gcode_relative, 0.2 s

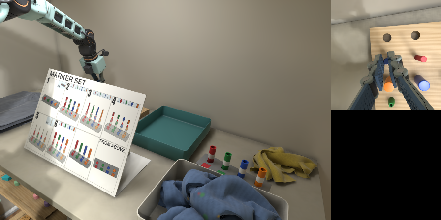R 741 266 93, 35 4 -94, 12 -99 0, 10. Base. Camera -10 -490 494, 80 41 -44, 48 -87 6

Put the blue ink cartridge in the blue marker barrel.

G91 G1 X-0.5 Y0.0 Z2.3 A0.0 B0.0 C0.0 S7.1
